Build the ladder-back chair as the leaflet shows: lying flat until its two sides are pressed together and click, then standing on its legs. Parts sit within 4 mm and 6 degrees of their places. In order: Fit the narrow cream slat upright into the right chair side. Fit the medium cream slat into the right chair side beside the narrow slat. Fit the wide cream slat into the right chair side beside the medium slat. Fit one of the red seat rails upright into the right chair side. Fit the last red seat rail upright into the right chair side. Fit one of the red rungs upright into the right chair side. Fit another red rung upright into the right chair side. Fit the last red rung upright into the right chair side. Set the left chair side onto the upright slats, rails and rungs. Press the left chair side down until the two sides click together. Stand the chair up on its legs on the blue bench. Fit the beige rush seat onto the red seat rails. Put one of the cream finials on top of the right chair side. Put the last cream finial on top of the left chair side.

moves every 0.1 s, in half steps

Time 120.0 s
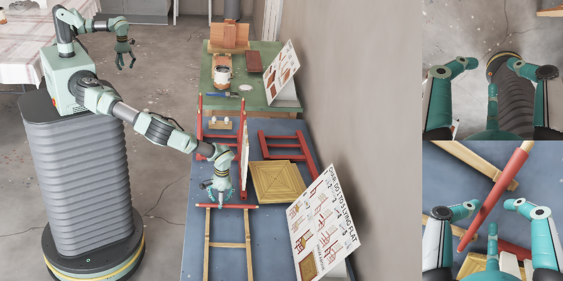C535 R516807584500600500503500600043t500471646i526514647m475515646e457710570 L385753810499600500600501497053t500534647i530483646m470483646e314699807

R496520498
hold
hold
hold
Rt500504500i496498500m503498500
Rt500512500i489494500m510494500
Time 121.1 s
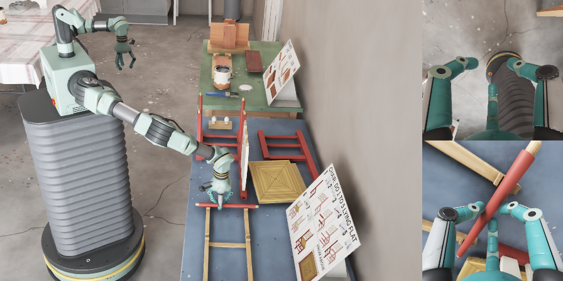C535 R516809584500600500503500600022t500478646i514509645m485509645e457712571 L384753809500600500600500497053t500534647i530483646m470483646e314699807

Ri494496496
R499496501t500509497i494495498m506496498
Ri496495499
Rm504497499
Rt500509497
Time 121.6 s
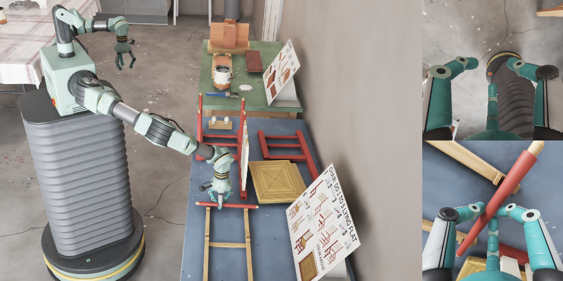C535 R516809584500600500503500600016t500479646i511508644m489508644e457712571 L384753809500600500600500497053t500534647i530483646m470483646e314699807

R499492501i498495498m501496498
R499464501
R497432500500500497500
R496414498499500487500
R496416498499500476500t500509496i499494498m501496499e463450444
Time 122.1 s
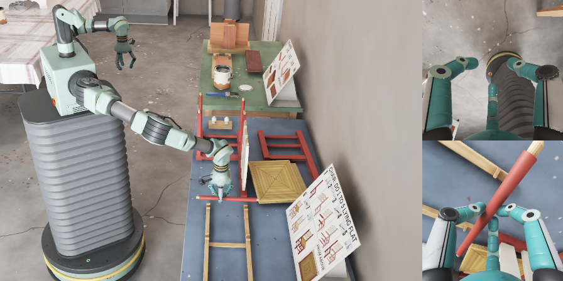C535 R516798584504600500503500600016t500479646i511508644m488508643e455707567 L384753810499600500600501497053t500534647i530483646m470483646e314699808

R497432497500500459500e445464431
R499446499499500446500
R499458499499500435500
R500458503500500431500
R499460501502500432500
